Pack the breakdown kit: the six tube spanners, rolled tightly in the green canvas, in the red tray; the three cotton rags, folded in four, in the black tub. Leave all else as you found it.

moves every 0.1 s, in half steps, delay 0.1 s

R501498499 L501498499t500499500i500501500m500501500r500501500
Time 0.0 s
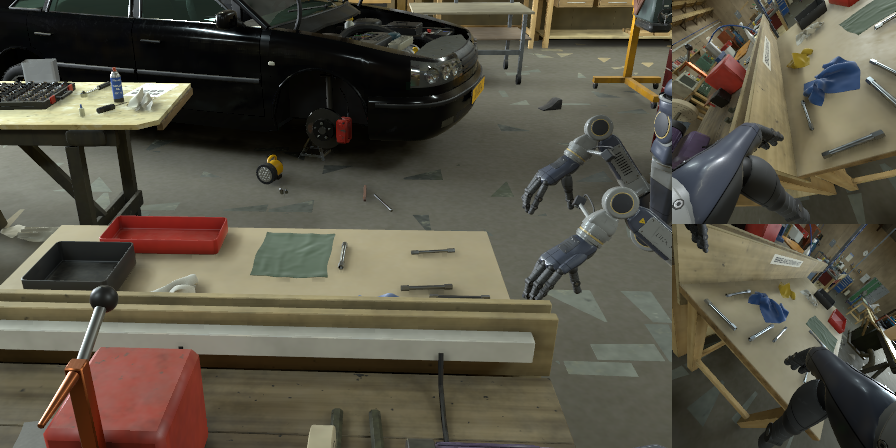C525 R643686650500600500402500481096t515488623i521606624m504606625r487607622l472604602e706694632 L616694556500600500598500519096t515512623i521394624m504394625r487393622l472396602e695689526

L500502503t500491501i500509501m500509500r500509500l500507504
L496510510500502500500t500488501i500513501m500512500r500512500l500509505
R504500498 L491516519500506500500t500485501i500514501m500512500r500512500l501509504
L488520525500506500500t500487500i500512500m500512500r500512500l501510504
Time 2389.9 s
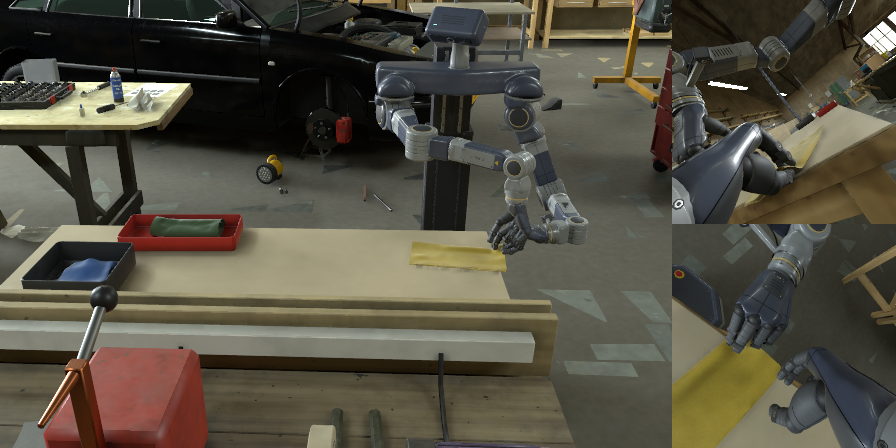C525 R613718660440580497580560492035t515522624i524572625m507572625r490541566l478539559e561658707 L620733686424564491564577508000t515462625i524449626m506446626r490459566l479461560e683724764

L500502503t500492499m500506499
Lt501493499i499501500m500503499
Lt502484495i497506498m499507496r500500499l500500498
Lt503475490i496511496m499512493r500500497
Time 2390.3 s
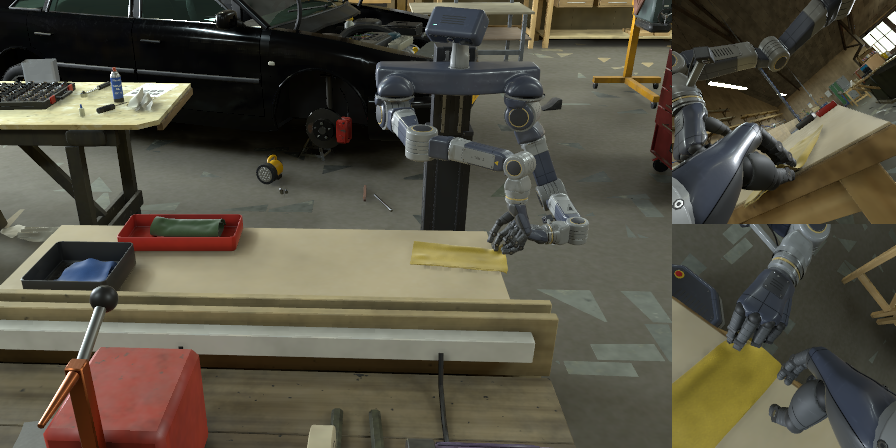C525 R613718660440580497580560492035t515522624i524572625m507572625r490541566l478539559e561658707 L620734686424564491564577508000t514461626i524450626m506447627r490459565l479461559e683724764

Lt504469486i495515494m498515491l501500497
Lr500500497
Lm496515492r500500497l501499497
hold
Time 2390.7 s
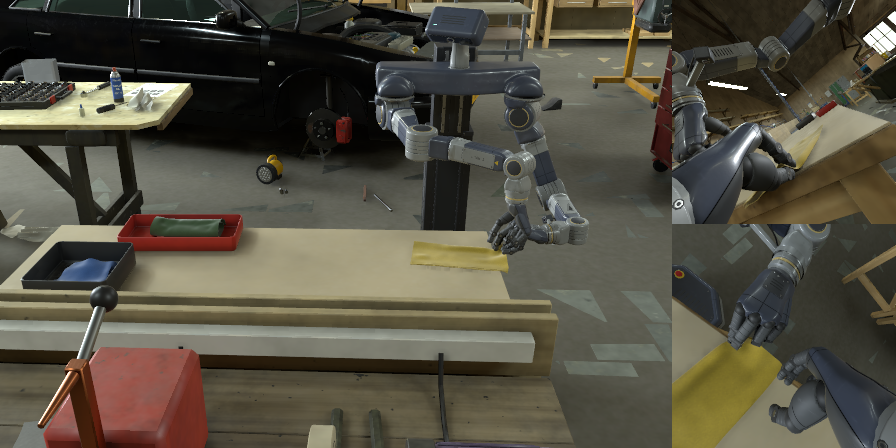C525 R613718660440580497580560492035t515522624i524572625m507572625r490541566l478539559e561658707 L620734686424564491564577508000t515461626i524451625m509448626r490459562l479460556e683724764

Lr500500497l500500498
Ll500500498
Lr500499497l500500498
R500500503 Ll500499498
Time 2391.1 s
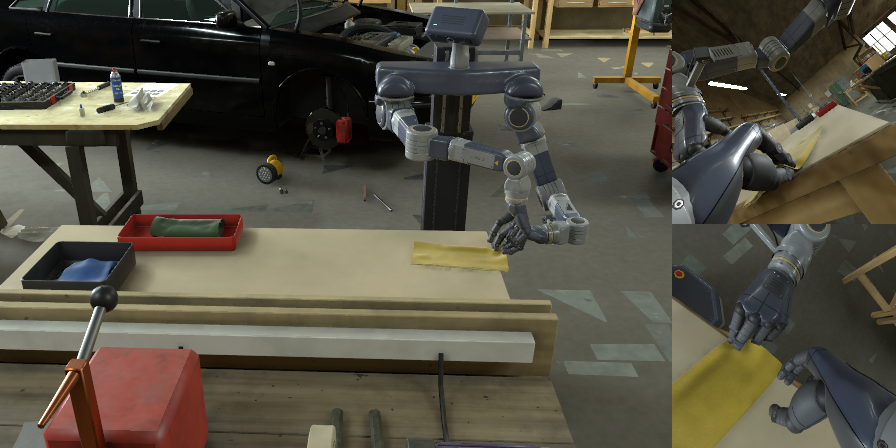C525 R613718660440580497580560492035t515522624i524572625m507572625r490541566l478539559e561658707 L620734686424564491564577508000t514461626i524451625m507448626r490459559l479460553e683724764

R506504503 Ll500499498
R513510504500498503500 Lr499499498
R519516506500496503500 Ll500499499
R523520508 Lr499499499
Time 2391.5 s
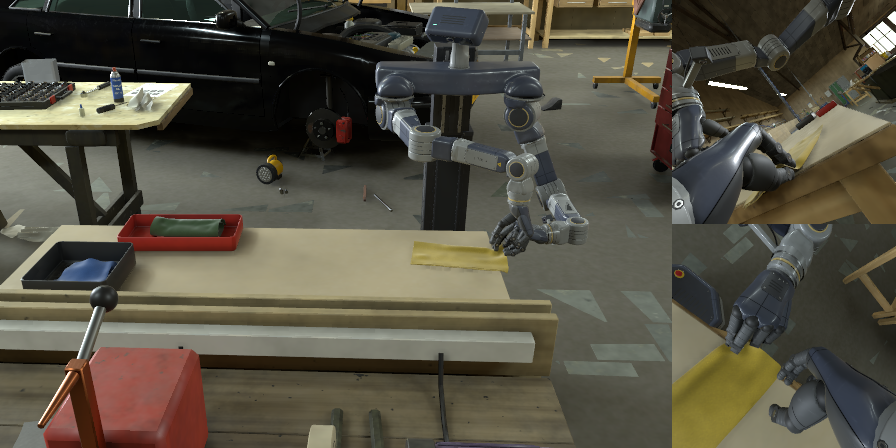C525 R616720661439579497579561493035t515522624i524572625m507572625r490541566l478539559e566659707 L620734686424564491564577508000t514461626i524451625m507448626r490458556l478459551e683724764

R524522506499496501500
R523522505
R519526504500498500500
R513530504500498500500
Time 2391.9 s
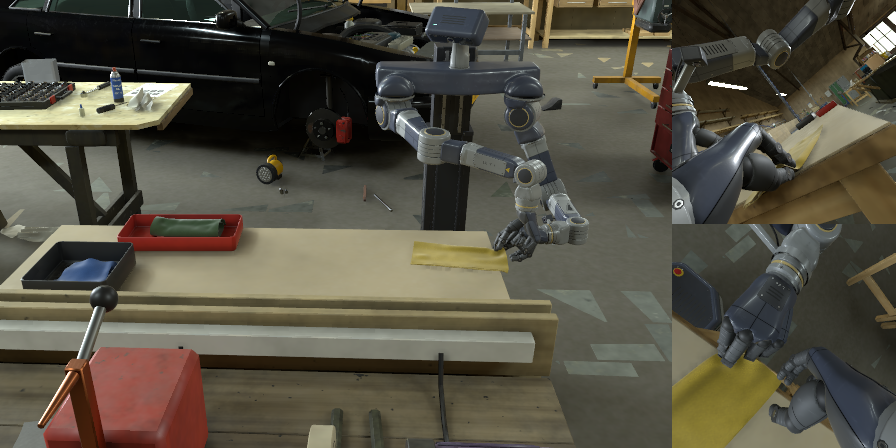C525 R622727661438578495579562495035t515522624i524572625m507572625r490541566l478539559e573662710 L620734686424564491564577508000t514461626i524451625m507448626r489458556l478458551e683724764

R507530504
R502530504
R500530506
R500526503
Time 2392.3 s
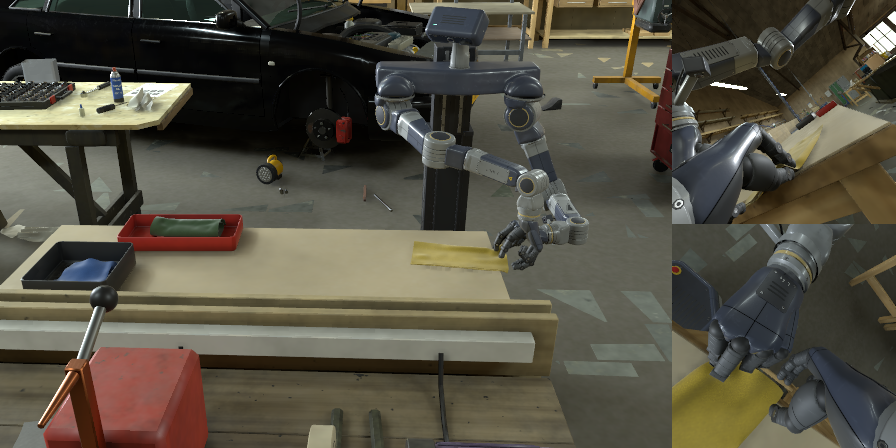C525 R623733662438578495578562495035t515522624i524572625m507572625r490541566l478539559e575666711 L620734686424564491564577508000t514461626i524451625m507448626r489458556l478458551e683724764

R499520501
R499512504
R497504503
R499500501
